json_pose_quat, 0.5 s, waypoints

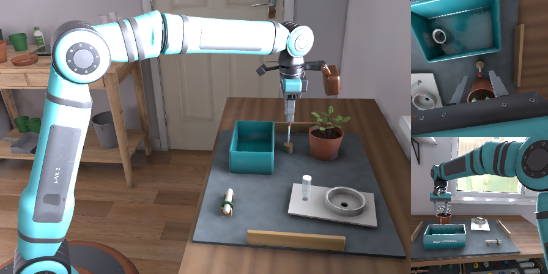R 630 510 138, 0 0 -100, -26 97 0, 44. Camera 779 -525 633, -33 81 -48, 94 35 -6
{"arm": {"position": [0.630, 0.510, 0.138], "rotation": [0.002, 0.131, -0.991, 0.001], "gripper": 0.044}}

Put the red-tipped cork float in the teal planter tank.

{"arm": {"position": [0.631, 0.509, 0.111]}}
